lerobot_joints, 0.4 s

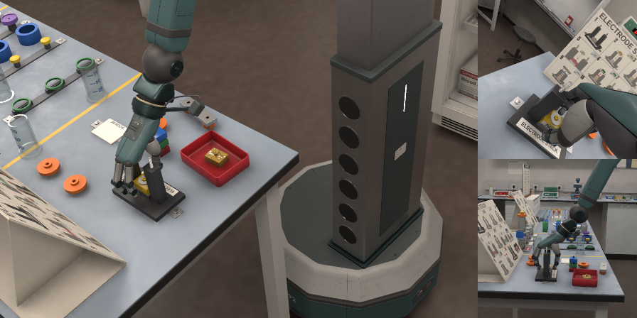R joints -95 93 60 -11 2, -9 643 901, -2 2 -100, -6 100 2, 44, tips 15 18 125, 21 77 126, 4 77 125. Torso joints 980. Base. Camera -862 1088 1826, 56 -45 -69, -70 -71 -10
{"j1.pos": -94.7, "j2.pos": 93.2, "j3.pos": 60.3, "j4.pos": -11.5, "j5.pos": 1.8, "grip.pos": 46, "thumb_x.pos": 15.1, "thumb_y.pos": 18.1, "thumb_z.pos": 124.7, "index_x.pos": 21.2, "index_y.pos": 77.2, "index_z.pos": 126.1, "middle_x.pos": 3.8, "middle_y.pos": 76.6, "middle_z.pos": 125.5, "t1.pos": 980.1, "forward.pos": 0.0, "left.pos": 0.0, "turn_left.pos": 0.0}

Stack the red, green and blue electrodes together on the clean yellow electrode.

{"j1.pos": -94.7, "j2.pos": 91.6, "j3.pos": 62.1, "j4.pos": -11.7, "j5.pos": 1.8, "grip.pos": 48, "thumb_x.pos": 15.2, "thumb_y.pos": 16.8, "thumb_z.pos": 124.7, "index_x.pos": 21.2, "index_y.pos": 76.5, "index_z.pos": 125.1, "middle_x.pos": 3.9, "middle_y.pos": 77.6, "middle_z.pos": 125.4, "t1.pos": 980.2, "forward.pos": -0.1, "left.pos": 0.0, "turn_left.pos": 0.0}
